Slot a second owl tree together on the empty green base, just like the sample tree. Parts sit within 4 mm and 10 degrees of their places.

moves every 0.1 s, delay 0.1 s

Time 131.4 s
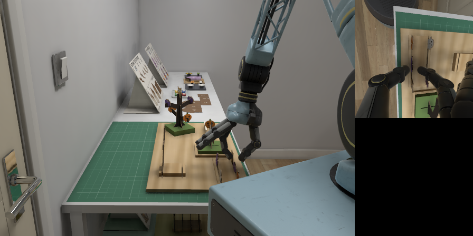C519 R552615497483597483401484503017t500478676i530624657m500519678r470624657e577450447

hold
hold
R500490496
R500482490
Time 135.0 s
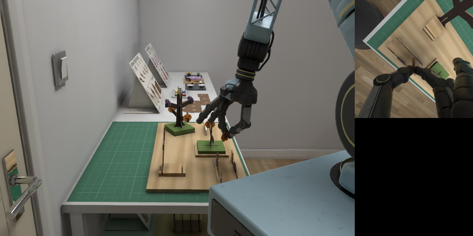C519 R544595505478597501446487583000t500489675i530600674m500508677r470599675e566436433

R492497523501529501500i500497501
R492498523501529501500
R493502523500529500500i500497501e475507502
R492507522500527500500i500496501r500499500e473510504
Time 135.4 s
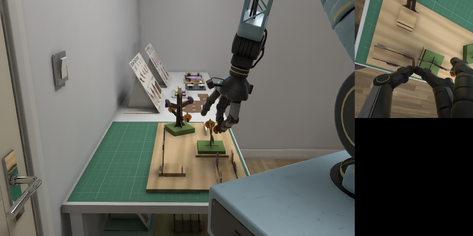C519 R541594514479597509482487597000t500489675i530598675m500508677r470597676e558438433

R493512517501520500500
R497515511501513500500
R499510505501506500500r500498500
hold
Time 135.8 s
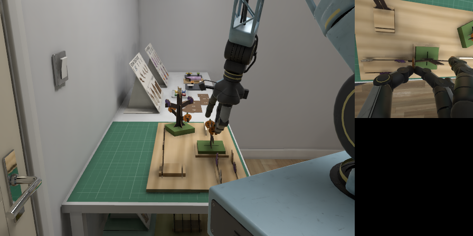C519 R539600520482597514503486599000t500489675i530594676m500508677r470595676e552443436

hold
hold
hold
hold
hold
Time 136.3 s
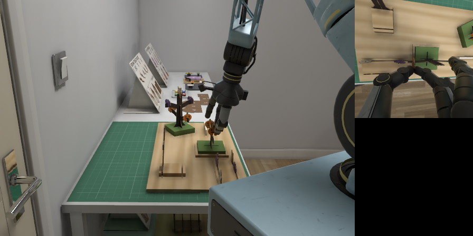C519 R539599520482597515503486599000t500489675i530594676m500508677r470594676e552443436

R500504500499500499500
R500507501
R499509501499500499500
R500509500
R500509499
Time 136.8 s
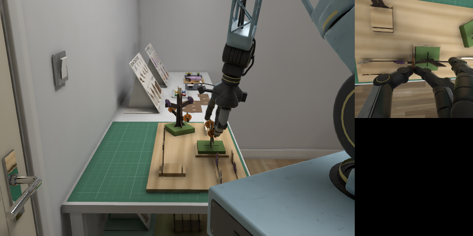C519 R539603520483598513503487599000t500489675i530594676m500508677r470594676e550445438

R500508500
hold
R500501500
hold
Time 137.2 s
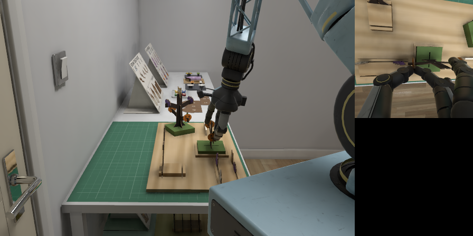C519 R539605520483598513503487599000t500489675i530594676m500508677r470594676e551446439

hold
hold
Rt500510496m500484493
R500501500t500499500m500499500
Rm500501500
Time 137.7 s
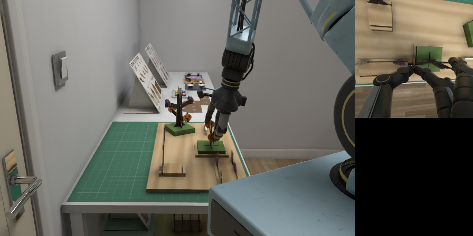C519 R539605520483598513503487599000t500488675i530594676m500509678r470594676e551446439

hold
Rt500500499m500500499
Rt500499499i500502499m500501499r500502499
Rt500495500i500504498m500505500r500504498
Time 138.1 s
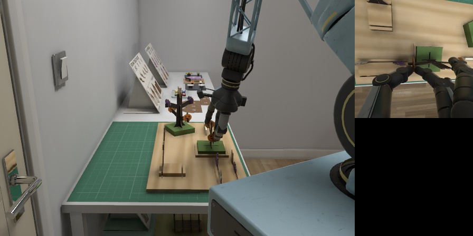C519 R539605520483598513503487599001t500486675i530594676m500511677r470594676e551446439

Rt500491500i500514493m500509500r500514493
Rt500492501i500522488r500522488
R500498500t500496501i500520488m500504501r500520488
R500489499i500514490r500515489
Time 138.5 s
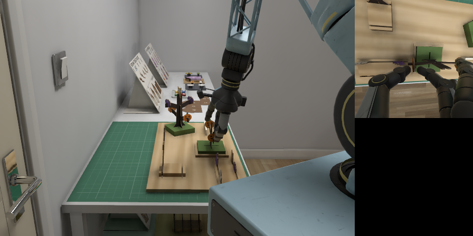C519 R539605520483598513503487599017t500479675i530614665m500519678r470615665e551446439

R499477499500499500500i500509492r500509493
R493464496500494499500i500507494r500506495
R486457493500487497500
R479460489501480496500r500501499
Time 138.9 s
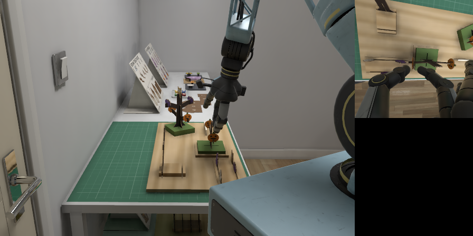C519 R535589518484598512489486598017t500479676i530624657m500519678r470624658e550439431

R474467487502475495500r500501499
R472475486502473495500
R472480485502472495500
R472484485503473495500
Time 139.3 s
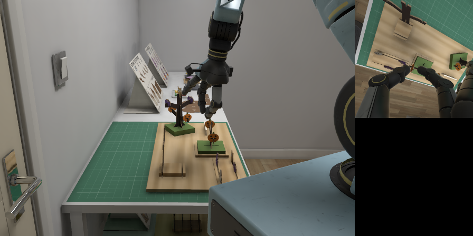C519 R524580512486599510455485588017t500479676i530625657m500519678r470624657e548432421

R472486485504473496500
R472488485504473496500
R472491486504473497500e495493488
R472494486504473497500
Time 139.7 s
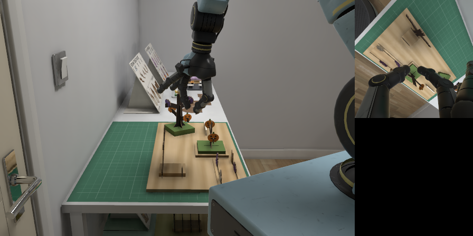C519 R511574505487599511420483557017t500479676i530625657m500519678r470624657e547429415

R472497485505473498500
R473500485505473499500
R474503485505473499500
R474511486505475500500
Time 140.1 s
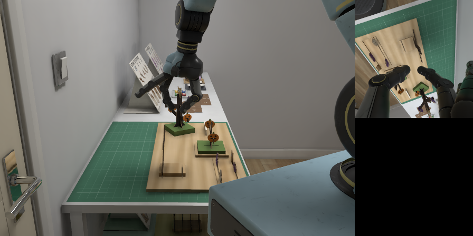C519 R501574499485598513404483524017t500479676i530625657m500519678r470625657e547427413

R476519487505477501500
R485523491503484501500
R493521496501493500500
R497513498500498500500
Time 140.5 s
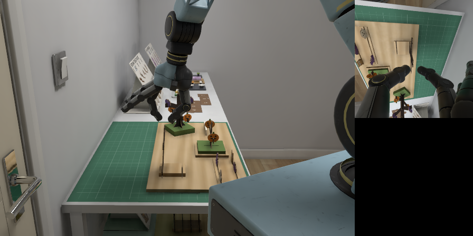C519 R494583495482597513402482499017t500479676i530625657m500519678r470625657e546430418

hold
R501500500
hold
hold
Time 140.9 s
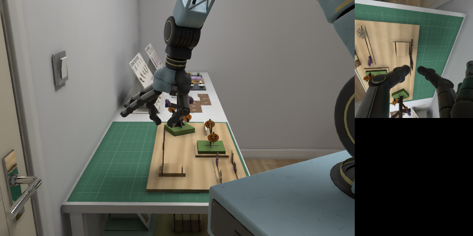C519 R493584495482597513402482499017t500479676i530625657m500519678r470625657e546431419

hold
hold
R501507500501500501500t500503500m500496500
R501514501501499501500t500505500m500494500
R500516501
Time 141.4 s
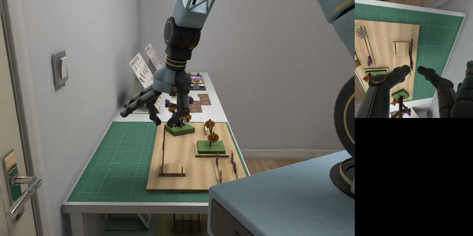C519 R494586495481597514402481499014t500480676i530625657m500517678r470625657e546432420

R499512501t500505500m500494500
R500507500t500505500m500494500
R501504500t500505500m500494500
R500502500t500505500
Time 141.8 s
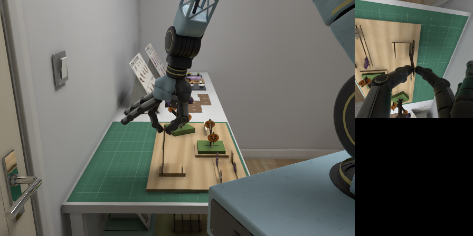C519 R494591495481597514402481498001t500486676i530625657m500510679r470625657e546434423

Rt500503499m500493497
Rt500510495i500494505m500481490r500495504
R501499500t500517491i500493506m500470483r500493506
R501490500t500520489i500493506m500468481r500493506
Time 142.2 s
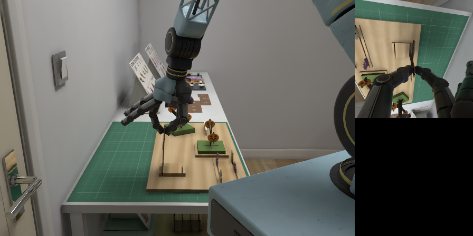C519 R494591495481597514402481498000t500488675i530621660m500508678r470621660e545434423

R501479500500501500500i500492506r500492506
R504466504500505500500i500492506r500492506
R509458510500511500500t500518491i500492506r500492506
R517459516499518499500i500492505r500492505
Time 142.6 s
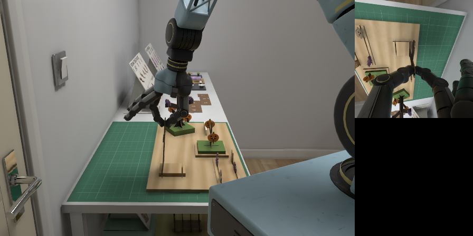C519 R495580496481597515402481503000t500489674i530613666m500508678r470613666e548428415

R523465521499524499500i500492505r500492505
R524472525500527499500i500492505r500493504
R524477525500527499500i500492505r500492504
R524480525499527499500
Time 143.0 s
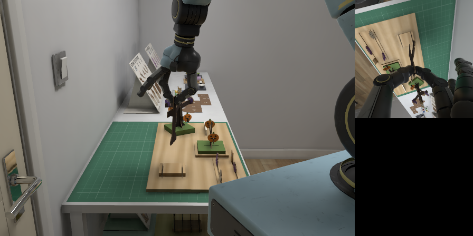C519 R505565507489597521411481542000t500489674i530602673m500507678r470603673e546425409

R525483525499527499500t500518491r500494503
R525486525500527498500i500499500r500495502e483506500
R525487525500527498500e482508503
R524489525499527499500e484510507
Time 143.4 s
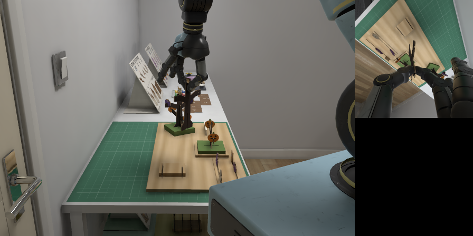C519 R515559517498598522431483571000t500489674i530599675m500507677r470596675e540427409

R525491526499527499500i500498501r500499501
R525494526500527499500
R524496525500526499500
R524499524499526499500
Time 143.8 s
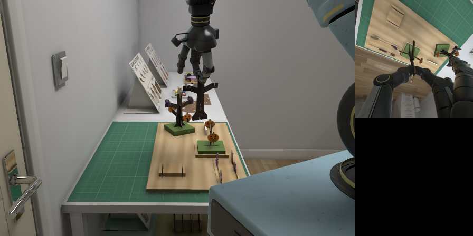C519 R527555529508598519470485594000t500489675i530597676m500507678r470595676e534433415

R523503523499524499500
R517509518500518500500
R510513511500511500500
R505509504500505500500
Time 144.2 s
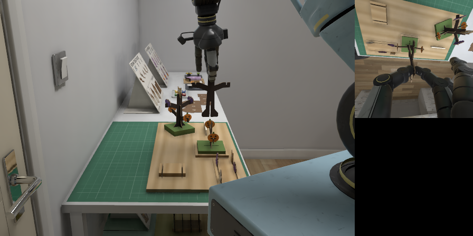C519 R534558537513598514497486599000t500489675i530597676m500508678r470595677e531440423

R502503501
hold
hold
hold
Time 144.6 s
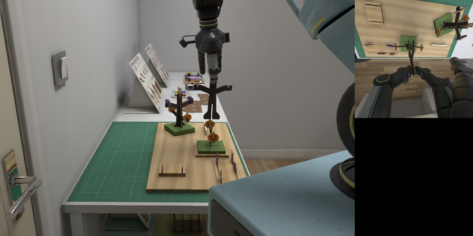C519 R535559537513598514498486599000t500489675i530597676m500508678r470595677e530441423

hold
hold
R500504498501500499500
R501507497502500499500
R501509497502500500500
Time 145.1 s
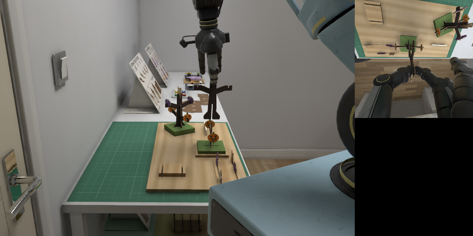C519 R535561537514598516498485599000t500489675i530597676m500508678r470595677e530441422

R501508499
R500505500
R499502500
hold
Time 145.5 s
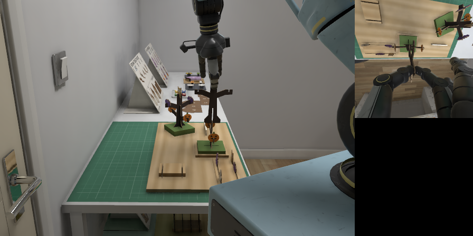C519 R535563537514598516498484599000t500489675i530597676m500508678r470595677e530441423

hold
hold
hold
hold
R500508500
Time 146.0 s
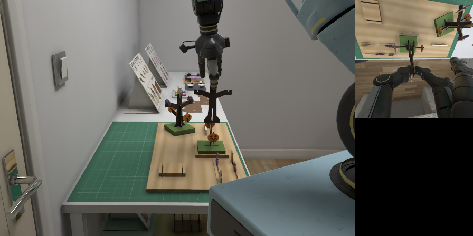C519 R535563537514598516498484599000t500489675i530597676m500508678r470595677e530441423

R500516500
R500520501
R500519502
R501517501
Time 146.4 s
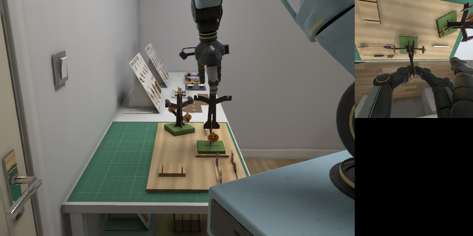C519 R535572537514598516498484599000t500489675i530597676m500508678r470595677e528444426

R501516502
R500515501
R500516500
R500519500
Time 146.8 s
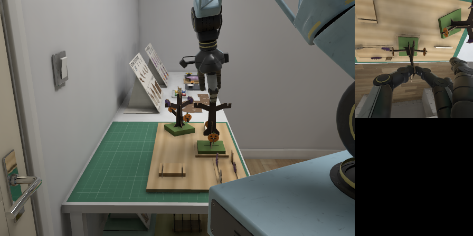C519 R535578537514598516498484599000t500489675i530597676m500508678r470595677e527447429

R500521499
R500517499
R500511500
R500505500
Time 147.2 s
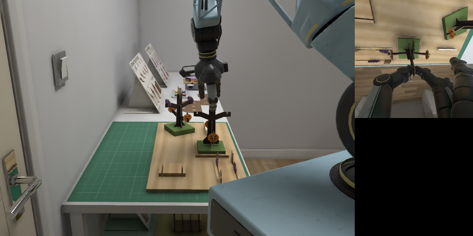C519 R535585537514598516498484599000t500489675i530597676m500508678r470595677e526450431

hold
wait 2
R500500500
hold
hold
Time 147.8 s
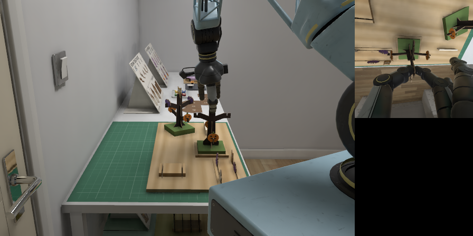C519 R535585537514598516498484599000t500489675i530597676m500508678r470595677e526450431

R500503500
R500505500
R500504500
hold
hold
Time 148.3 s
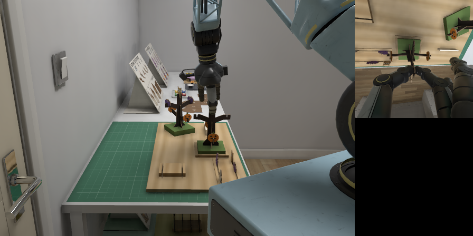C519 R535587537514598516498484599000t500489675i530597676m500508678r470595677e526451432

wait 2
R500503500
R500506500
R500506500
R500504500
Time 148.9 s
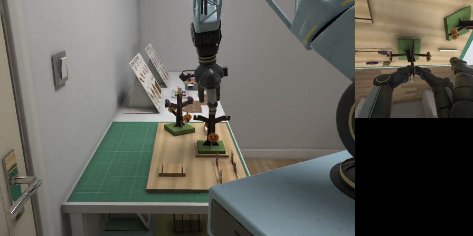C519 R535589537514598516498484599000t500489675i530597676m500508678r470595677e526452433

hold
hold
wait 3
R501501500t500510496i500499500m500483492
Rt500499500i500499500m500499500
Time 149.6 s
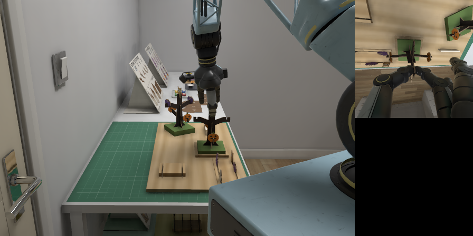C519 R535589537514598516498484599000t500488675i530596676m500508678r470595677e526452433

Ri500501500m500501500
Ri500501500
Rt500500499m500500499
Rt500499499m500500499
Rt500495500i500501499m500504499r500502499
Rt500490501i500514492m500510500r500516491
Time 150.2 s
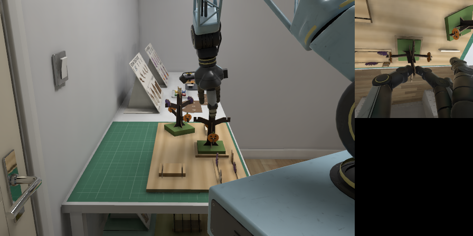C519 R535589537514598516498484599001t500486675i530597676m500511678r470595677e526452433

Rt500490501i500517490m500509500r500522487
R500498500t500495501i500516490m500505501r500522486
R500489500t500499500i500514490m500501500r500515489
R500478499t500501500i500512491r500509493
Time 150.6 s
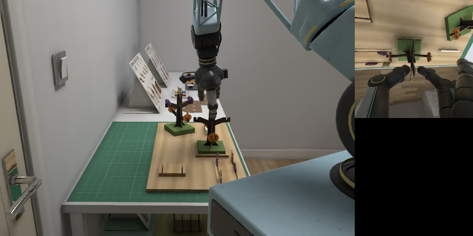C519 R535588537514598516498484599018t500478676i530616665m500519678r470619662e526451432

R500467498500497500500r500505495
R500464496500493499500i500504496r500503497e504482483
R501472492499487497500i500503497r500502498e505482483
R500484488500481496500i500504496
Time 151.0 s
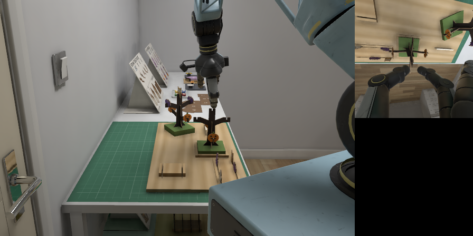C519 R535574535514597518487484598017t500478676i530621660m500519678r470624658e529444426

R501495486501476495500
R502502483501474495500
R501507482501474495500
R502509483502474495500
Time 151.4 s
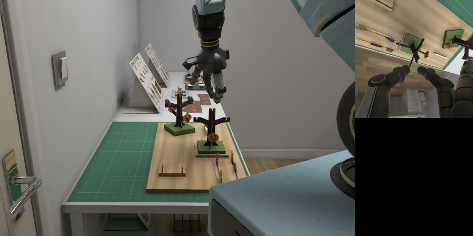C519 R536574530513596524455484588017t500478676i530622660m500519678r470625657e534437420

R503512484502473496500
R502515483502473496500
R502518483503474496500
R502520483504474497500
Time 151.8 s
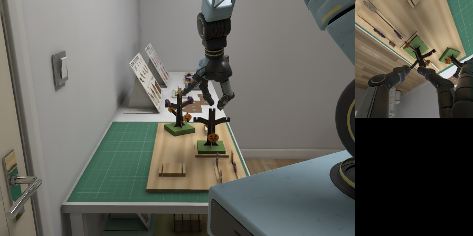C519 R537580523508595531423486562017t500478676i530622660m500519678r470625657e541433419

R503522484504474497500
R504525484504474498500
R502530483504474498500
R503535484504474499500
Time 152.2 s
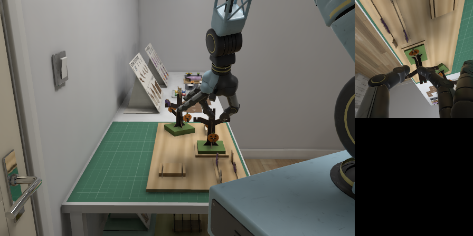C519 R537590516498592539405487527017t500478676i530622660m500519678r470625657e551432423

R502541486504477500500
R502544489503482501500
R501538494502490501500
R501527497
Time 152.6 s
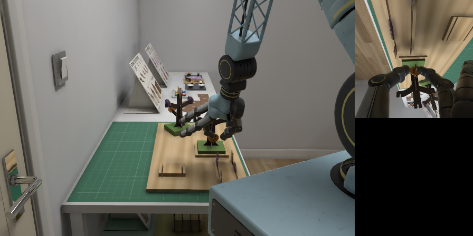C519 R538609510486590541401487495017t500478676i530622660m500519678r470625657e558441436

R500514499
R500505500500500500500
hold
hold
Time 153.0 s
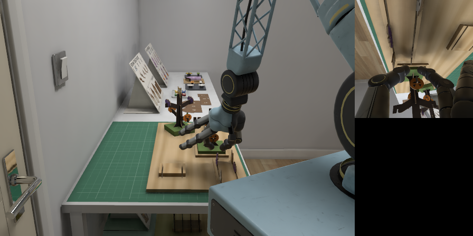C519 R538613510486590541401487494017t500478676i530622660m500519678r470625657e557443438

hold
R501508500
R501516500
R501518500
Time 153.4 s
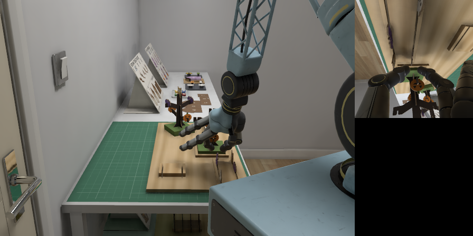C519 R538616510486590541401487494017t500478676i530622660m500519678r470625657e557446440

R501514500
R500507500
R500503500
hold
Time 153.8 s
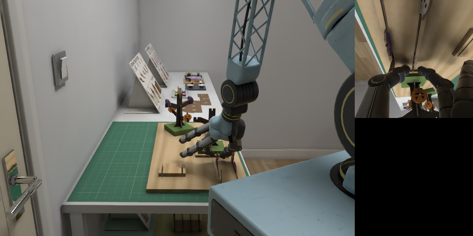C519 R538620510486590541401487494017t500478676i530622660m500519678r470625657e555448443

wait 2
Rt500503500i500503497m500497500
Rt500504500m500495500
Rt500504500
Rt500504500m500495500
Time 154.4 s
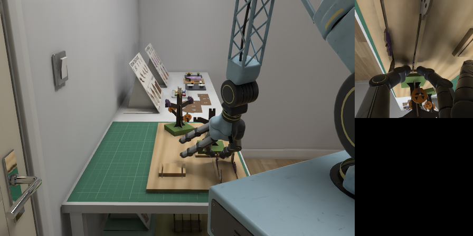C519 R538620510486590541401487494010t500481676i530621660m500515678r470625657e555448443

Rt500504500m500495500
Rt500504500m500495500
Rt500504500m500495500
Rt500504500m500496500
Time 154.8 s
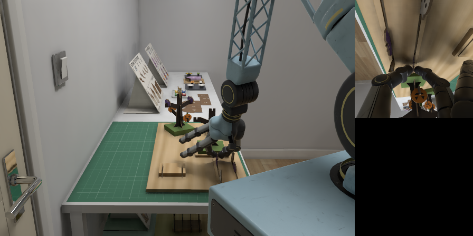C519 R538620510486590541401487494001t500485676i530621661m500510678r470625657e555448443

Rt500499500m500499499
Rt500507497i500502498m500487494r500497503
Rt500515493i500499501m500476487r500493506
R499500500t500521490i500495504m500469482r500493506
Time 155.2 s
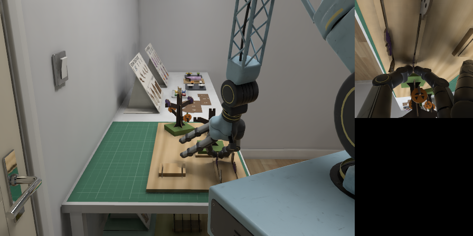C519 R538620510486590541401487494000t500487675i530619662m500508677r470622659e555448443

Ri500493505r500492506
Ri500492506r500492506
R500494500i500492506r500492506
R500484500i500492505r500492505
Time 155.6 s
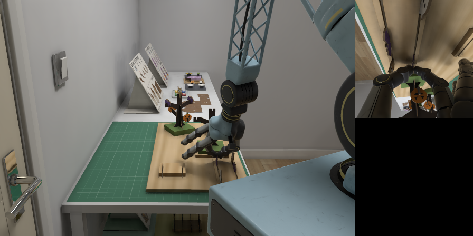C519 R538619510486590541401487494000t500488675i530611668m500508677r470613667e555448442

R500470500i500495503r500492505
R501458501499500500500r500492505
R502455505497500500500i500496502r500492505
R504461511494500500500
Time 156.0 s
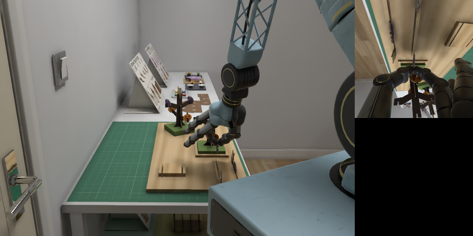C519 R538603511486591540401487495000t500488675i530605671m500508677r470603673e563437433

R506467515492500500500i500495503r500496502e536489491
R508469520490500500500i500496502e532494496
R508468525486499501500e530502503
R510469531483499501500r500498501e528510512
